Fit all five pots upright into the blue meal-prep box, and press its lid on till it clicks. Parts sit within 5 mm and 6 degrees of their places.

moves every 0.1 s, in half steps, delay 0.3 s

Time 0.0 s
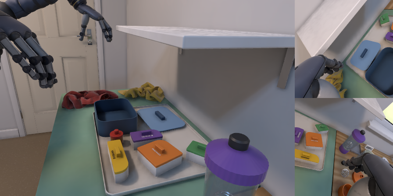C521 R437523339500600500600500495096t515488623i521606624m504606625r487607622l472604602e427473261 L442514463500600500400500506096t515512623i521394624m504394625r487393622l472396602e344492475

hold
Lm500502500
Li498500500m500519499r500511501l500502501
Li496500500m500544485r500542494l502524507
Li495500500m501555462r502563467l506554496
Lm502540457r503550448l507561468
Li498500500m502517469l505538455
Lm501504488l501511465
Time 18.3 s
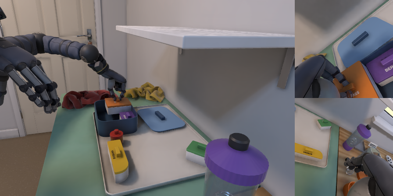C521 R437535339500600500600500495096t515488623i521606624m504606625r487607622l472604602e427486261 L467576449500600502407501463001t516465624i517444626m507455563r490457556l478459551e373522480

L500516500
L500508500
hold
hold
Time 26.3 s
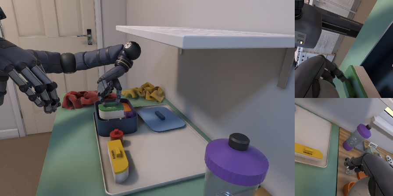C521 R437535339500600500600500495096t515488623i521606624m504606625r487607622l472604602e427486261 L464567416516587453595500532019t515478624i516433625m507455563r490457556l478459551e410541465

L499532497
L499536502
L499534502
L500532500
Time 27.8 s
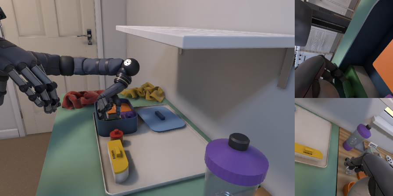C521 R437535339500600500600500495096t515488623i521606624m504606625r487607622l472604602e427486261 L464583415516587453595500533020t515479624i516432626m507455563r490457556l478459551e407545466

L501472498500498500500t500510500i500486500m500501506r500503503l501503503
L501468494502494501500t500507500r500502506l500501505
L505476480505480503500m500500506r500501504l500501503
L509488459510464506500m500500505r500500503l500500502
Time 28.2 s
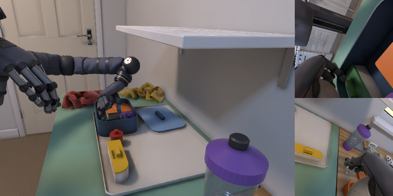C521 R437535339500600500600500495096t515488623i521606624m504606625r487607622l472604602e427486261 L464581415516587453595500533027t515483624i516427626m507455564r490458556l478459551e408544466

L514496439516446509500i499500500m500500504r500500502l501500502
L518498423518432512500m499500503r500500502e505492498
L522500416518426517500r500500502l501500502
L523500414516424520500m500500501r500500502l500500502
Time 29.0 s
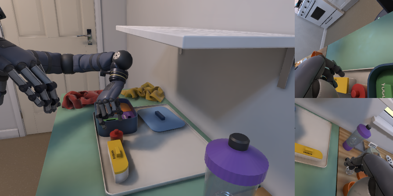C521 R437535339500600500600500495096t515488623i521606624m504606625r487607622l472604602e427486261 L470576395524596485553500585039t515490624i515416626m506456574r490460564l479461558e411542464

L524502429499430522500
L522500441497442517500
L514500462497462510500
L506500481497480505500
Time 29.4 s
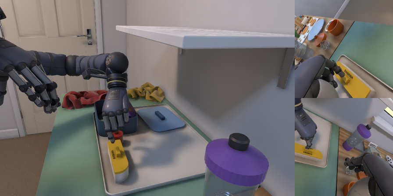C521 R437535339500600500600500495096t515488623i521606624m504606625r487607622l472604602e427486261 L475577377510600500499500600039t515490624i515416626m506456574r490460566l478461559e419542457

L502500492499492502500
hold
hold
hold
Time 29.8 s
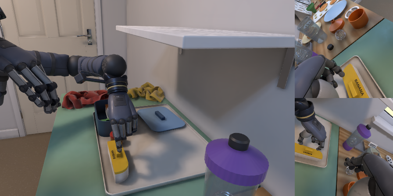C521 R437535339500600500600500495096t515488623i521606624m504606625r487607622l472604602e427486261 L478577368500600500469500595039t515490624i515416626m506456574r490460566l478461559e424542453

L499508502t500495500i500504500
L499516502
L500526500i500504500
L500530500t500496500i500505500
L500528500i500506500
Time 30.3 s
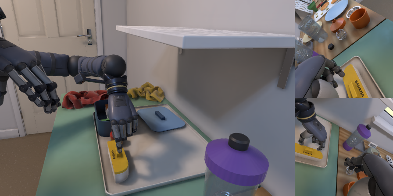C521 R437535339500600500600500495096t515488623i521606624m504606625r487607622l472604602e427486261 L478577368500600500468500595037t515489624i515417626m506456574r490460566l478461559e424542453

L500520500t500497500i500506500
Lt500496500i500506500
Lt500496500i500507500
Lt500496500i500507500
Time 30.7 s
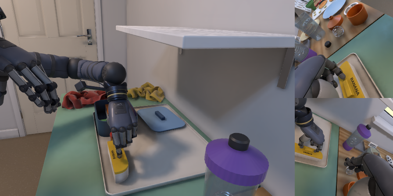C521 R437535339500600500600500495096t515488623i521606624m504606625r487607622l472604602e427486261 L478583368500600500468500595029t515484624i515424626m506456574r490460566l478461559e423545453

Lt500496500i500507499
Lt500501500i501508499
Lt500495499m500500499r500500499
L500494500t501489498i502511497m500500497r500500497l501500498
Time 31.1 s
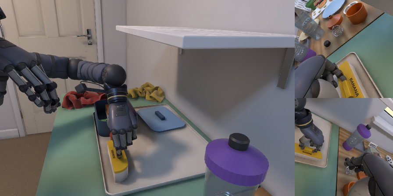C521 R437535339500600500600500495096t515488623i521606624m504606625r487607622l472604602e427486261 L478584368500600500468500595021t515480624i515430626m506456574r490460566l478461559e423545453

L500482500t501482497i502514496
L499454502500498500500t501483497m500500497r500500497l501499497
L498430503500494500500i502514496m500500497r500500497
L494422515500480500500m500500497r500500497l500500498
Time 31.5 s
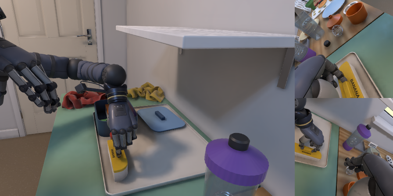C521 R437535339500600500600500495096t515488623i521606624m504606625r487607622l472604602e427486261 L478584368500600500468500595020t515480624i515434626m507456573r490460565l479461559e423545453

L489432528500464500500m500500497r500500497l500500498e482458529
L483456543500444500500e463468541
L479478555500430500500m500500497r500499497l500499498e450478548
L476492560500422500500
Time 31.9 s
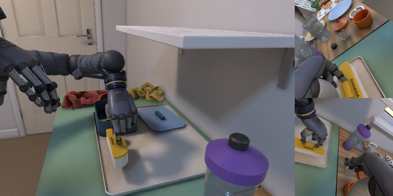C521 R437535339500600500600500495096t515488623i521606624m504606625r487607622l472604602e427486261 L477572370500600500462500592019t515479625i515434626m507456569r490460561l479460556e423540454

L477498561500418500500t502484497m500500497r500499498l500499498
L477498561500418500500
L477500561499418502500
L476500560499418502500m500499498r499499499l500499499
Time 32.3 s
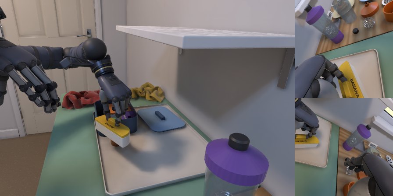C521 R437535339500600500600500495096t515488623i521606624m504606625r487607622l472604602e427486261 L473565381500600500423500564019t515479625i515434626m507456566r490460558l478459553e414534463

L476500560502420501500
L477498562502420501500
L477498561502418501500r500498499e509494496
L477500561501418503500e513494493
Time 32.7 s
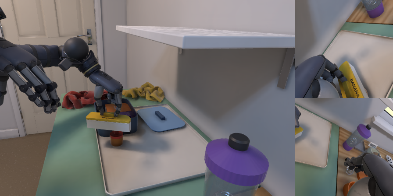C521 R437535339500600500600500495096t515488623i521606624m504606625r487607622l472604602e427486261 L468565394500600499400500509019t515479625i515434626m507456564r490459557l478459552e408533468

L477500561501420503500e509490496
L477500558502422501500e509474496
Re502502501 L477498554502426501500e504446500
L479498555501426503500e498426499
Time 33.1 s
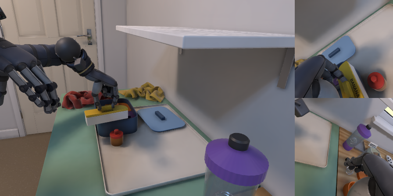C521 R437535339500600500600500495096t515488623i521606624m504606625r487607622l472604602e426486261 L463565407501600500413500451020t516479625i515434626m507455562r490457556l478458551e408532468

L479498557499424502500e491414500
L478500559500422500500e491424495
L477498561502420501500e488434498
L478498556502426501500e489450496
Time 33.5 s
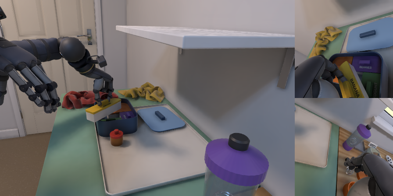C521 R437535339500600500600500495096t515488623i521606624m504606625r487607622l472604602e427486261 L458565420500600500452500412020t516479625i515434626m507455562r490457556l478458551e408522468

L482498549500436500500e487466499
L487498536500452500500e491480500
L491498520499472502500e497488498
L496498507
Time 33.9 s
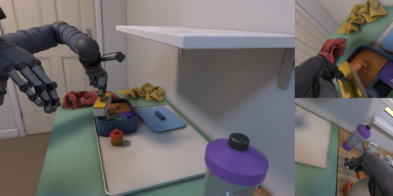C521 R437535339500600500600500495096t515488623i521606624m504606625r487607622l472604602e427486261 L454566432501600500508500400020t516479625i515434626m507455562r490457556l478458551e405508467

L499498502502498501500
hold
hold
L501500498
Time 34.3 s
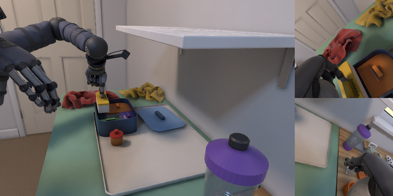C521 R437535339500600500600500495096t515488623i521606624m504606625r487607622l472604602e427486261 L452565438500600499531499405020t516479625i515434626m507455562r490457556l478458551e403505468

L500506500498500499500
L497514501
L494522503498498499500
L491526504
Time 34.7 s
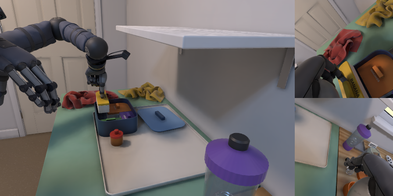C521 R437535339500600500600500495096t515488623i521606624m504606625r487607622l472604602e427486261 L452566438500600500531500405020t516479625i515434626m507455562r490457556l478458551e404505467

L491528504
L494528503
L497532501
L498536499
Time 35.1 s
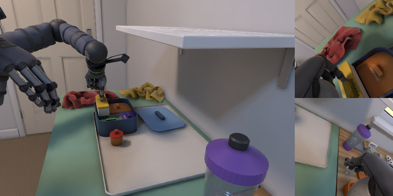C521 R437535339500600500600500495096t515488623i521606624m504606625r487607622l472604602e427486261 L451570438500600499532499405020t516479625i515434626m507455562r490457556l478458551e403507468

L500534500
L500530500
L500524500
L500516500
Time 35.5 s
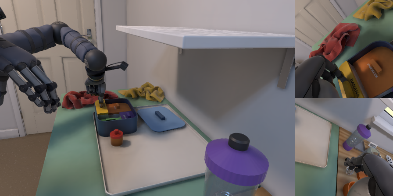C521 R437535339500600500600500495096t515488623i521606624m504606625r487607622l472604602e427486261 L450577438500600499532499405020t516479625i515434626m507455562r490457556l478458551e404510469

L500508500
hold
hold
Lt501492499i501507499
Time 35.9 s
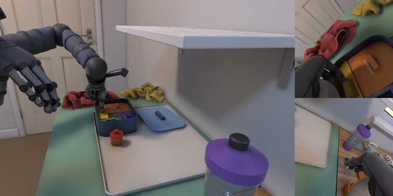C521 R437535339500600500600500495096t515488623i521606624m504606625r487607622l472604602e427486261 L450583439500600499532499405020t516479625i515434626m507455562r490457556l478458551e405512468

Lt499500500i500501500
L498498499t500502500i500499500
L498496499t500503500i500497500
L500488500t500503500i500496500e498490499
L501480498t500505500i500492500m500501503r500501502l500501501
L502472497500504500500t500501500m500501507r500504504l501502505
L505468491500508500500t500499500m500502507r500501505l500501503
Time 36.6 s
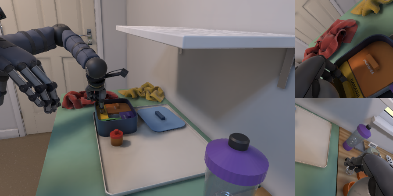C521 R437535339500600500600500495096t515488623i521606624m504606625r487607622l472604602e427486261 L450583439500600499532499405023t515482625i515432626m507455562r490457556l478458551e405512469

L514476476500524500500i500499500m500500506r500501503l501501505
L523490455500542500500t500498500m499500505r500499504l501501504
L534498434501562498500e533480473
L543500419501576498500r500499503l500501502e539476467
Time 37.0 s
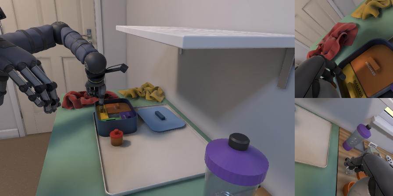C521 R437535339500600500600500495096t515488623i521606624m504606625r487607622l472604602e427486261 L450577438500600499530499404029t515484625i515424626m507457568r490460560l478460555e404509468

L546500413500582500500m500500501r500500502e536478468
L546500413500584500500l500500501
L546500413500584500500r500501501
L546500413500584500500r500501501
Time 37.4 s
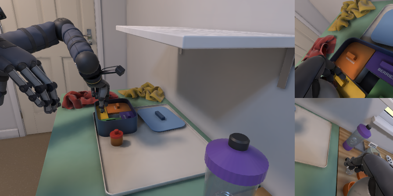C521 R437535339500600500600500495096t515488623i521606624m504606625r487607622l472604602e427486261 L457576425501600499487500401027t516482625i515424626m506457573r490459564l479461559e411505463

L542500420498576499500e517492482
L537502434499564497500e513492484
L523502458499542497500
L512504479498522499500
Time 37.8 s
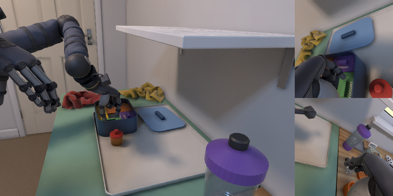C521 R437535339500600500600500495096t515488623i521606624m504606625r487607622l472604602e427486261 L467576406499600500432500427027t516482625i515424626m506457574r490459565l478461559e417503457

hold
L503500499500502500500
L500500500
hold
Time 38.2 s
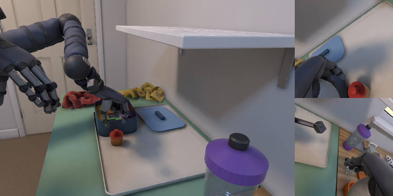C521 R437535339500600500600500495096t515488623i521606624m504606625r487607622l472604602e427486261 L473577396500600500411500454027t516482625i515424626m506457574r490460566l478461559e420502455

Lt500495500i500506500
L499506502t500494500
L500514500i500507500
L500526500t499495499i499507499
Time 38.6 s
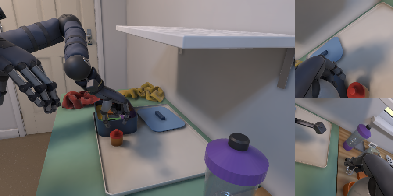C521 R437535339500600500600500495096t515488623i521606624m504606625r487607622l472604602e427486261 L473577396500600501411500455027t516482625i515424626m506457574r490460566l478461559e420502455

L500532500t499495499i499507499
L500528500t500495500i500506500
L500518500t500497500i501505500
Lt500497500i501505500
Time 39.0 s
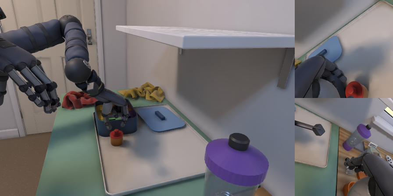C521 R437535339500600500600500495096t515488623i521606624m504606625r487607622l472604602e427486261 L473580396500600500411500455017t515476625i515431626m506457574r490460566l478461559e420504454

L498502499t500496500i501506500
Lt500496500i500505500
Lt500496500i500506500
Lt500499500i500503499
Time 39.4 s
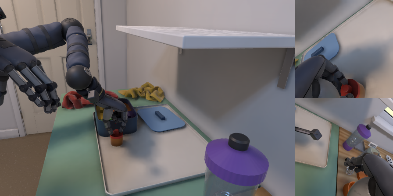C521 R437535339500600500600500495096t515488623i521606624m504606625r487607622l472604602e427486261 L473584396500600501411500455009t515471624i516438626m506457574r490460566l478461559e422506454

L500500500t500494498i501508497m500500499r500500499l500500499
L500494500t501488496i502512495m500500497r500500497l501500497
L500480500t501485495i502514495
L500454500m500500497r500500497l501499497e486474504
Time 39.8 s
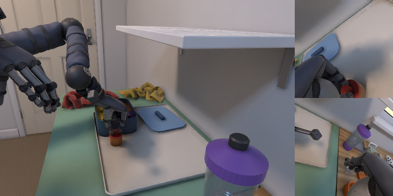C521 R437535339500600500600500495096t515488623i521606624m504606625r487607622l472604602e427486261 L473584396500600500411500455005t515469625i516442626m506457574r490460566l478461559e422506454

L499432502m500500497r500500497l501500498
L497426510500496500500t502486496m500500497l500500498
L494434524500488500500m500500497r500500497l500500498
L490456551500476500500
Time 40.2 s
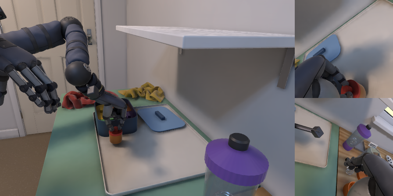C521 R437535339500600500600500495096t515488623i521606624m504606625r487607622l472604602e427486261 L473579396500600500411500455003t515468624i516443625m506457571r490460563l479461556e420504455

L485480576500466500500m500500497r500499497l500499498e457502536
L480494597500458500500e452512540
L476498604500454500500m500500497l500499498e450520541
L479500596500458500500r500499499e452522537
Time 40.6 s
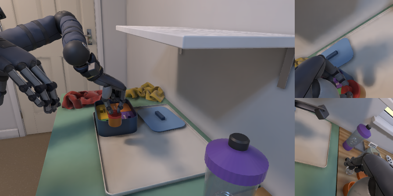C521 R437535339500600500600500495096t515488623i521606624m504606625r487607622l472604602e427486261 L472566402500600500415500447003t515468624i516443626m506456567r490460559l479460554e414500459

L484500578502466501500
L491500550502476501500m500499498r499499499l500499499
L495500525502488501500
L497500510
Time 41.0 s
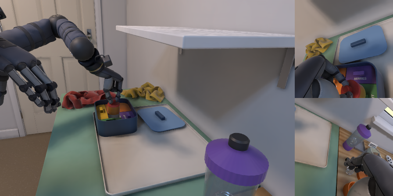C521 R437535339500600500600500495096t515488623i521606624m504606625r487607622l472604602e427486261 L467565422501600499436500423003t515468624i516443626m506456564r490459557l478459552e403503467

L499498502500498500500
L500498500
hold
L500502500
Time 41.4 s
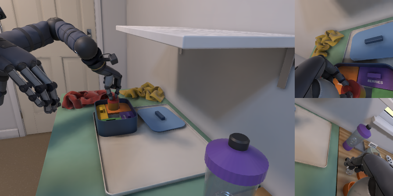C521 R437535339500600500600500495096t515488623i521606624m504606625r487607622l472604602e427486261 L466565430500600500445500417004t515468624i516443626m506455563r490458556l478458551e400506470

L500508500
L500516500
L500522500
L500526500
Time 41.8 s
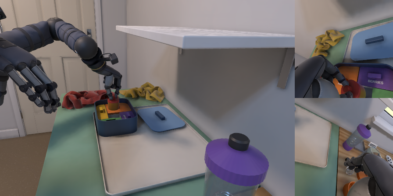C521 R437535339500600500600500495096t515488623i521606624m504606625r487607622l472604602e427486261 L466565430500600500445500416004t515468624i516443626m506455563r490458556l478458551e400506470

L500528500e506520501
L500530500e506522501
L500534500
L500536500
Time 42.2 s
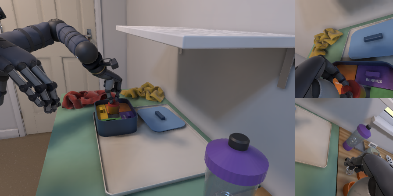C521 R437535339500600500600500495096t515488623i521606624m504606625r487607622l472604602e427486261 L466570430500600500446500416004t515468624i516443626m506455563r490458556l478458551e401507470

L500534500
L500530500e507524499
L498524499
L500518500
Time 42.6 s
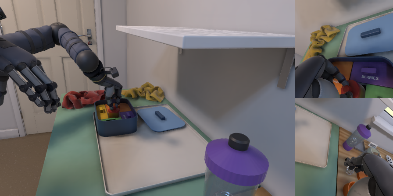C521 R437535339500600500600500495096t515488623i521606624m504606625r487607622l472604602e427486261 L466577430500600500445500416004t515468624i516443626m506455563r490458556l478458551e402511470

L500508500
hold
hold
hold
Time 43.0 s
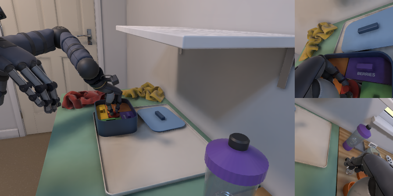C521 R437535339500600500600500495096t515488623i521606624m504606625r487607622l472604602e427486261 L466583430500600500446500416004t515468624i516443626m506455563r490458556l478458551e403514470

Lt501493498i501507498
Lt500499500i500500501
L500498500t500502500i500499500
L500496500t500503500i500497500
L500490500t500503500i499496499
L500482500t500507500i499490500m500500502r500501502l500501501
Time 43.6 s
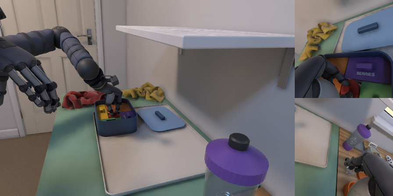C521 R437535339500600500600500495096t515488623i521606624m504606625r487607622l472604602e427486261 L466583430500600500445500416005t515469624i516442626m506455563r490458556l478458551e403514470

L501472498t500512500i499485500m500501507l501503503
L506468501500502500500t501508500m500501505r500501506l500501504
L526476507500508500500t500504500m500502505r500501504l500501503
L545490514500516500500t500501500m500500506l500499504
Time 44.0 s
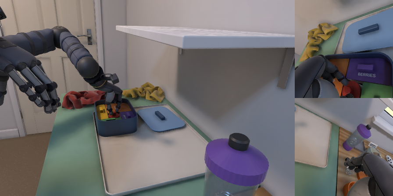C521 R437535339500600500600500495096t515488623i521606624m504606625r487607622l472604602e427486261 L466581430500600500445500416012t515473624i515437626m506455563r490458557l478458551e402514470

L571498521500524500500r500500502l501501504
L590500527500532500500r500500502l501501504e514494492
L600498531501536498500r500500502e521492487
L604500531501536498500m500500501r500500502e528496483
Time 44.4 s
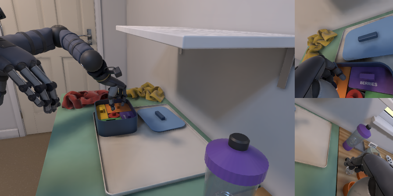C521 R437535339500600500600500495096t515488623i521606624m504606625r487607622l472604602e427486261 L471576431500600500440500420025t515481624i515425626m506457570r490460562l478460556e402513470

L604506531501536498500r500500502e535500478
L603512533501534498500
L592524528499532497500
L575534521499526497500
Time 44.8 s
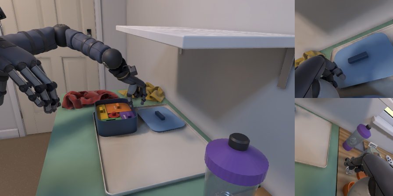C521 R437535339500600500600500495096t515488623i521606624m504606625r487607622l472604602e427486261 L492576438499600500423500437026t515482624i515425626m506456574r490460564l478461559e407512467

L547532515501516498500
L524520506500508500500
L508508502498504499500
L503502499
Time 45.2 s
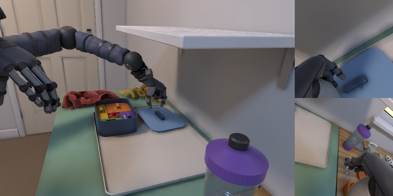C521 R437535339500600500600500495096t515488623i521606624m504606625r487607622l472604602e427486261 L511581444500600500410500456026t515482624i515425626m506457574r490460566l479461560e415514462

hold
hold
L498508499t500496500i500506500
L498516499t500495500i500507500
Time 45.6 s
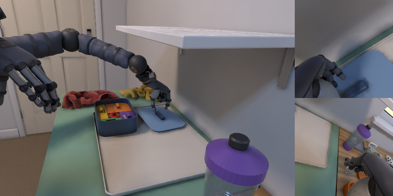C521 R437535339500600500600500495096t515488623i521606624m504606625r487607622l472604602e427486261 L514584445500600500408500460026t515482624i515425626m506457574r490460566l479461560e417516461

L498528499t500495500i500507500
L500534500t500496500i500507499
L500530500t500496500i500507500e505504496
L500520500t500496500i500506500
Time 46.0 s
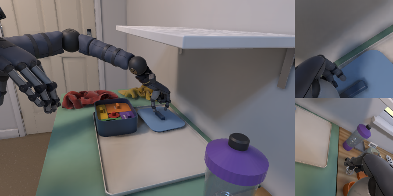C521 R437535339500600500600500495096t515488623i521606624m504606625r487607622l472604602e427486261 L514585444500600500408500460021t515479624i515429626m506457574r490460566l479461560e417517461

Lt500496500i501505500
L499504502t500495500i501507500
Lt500495500i501507500
Lt500495500i500501500
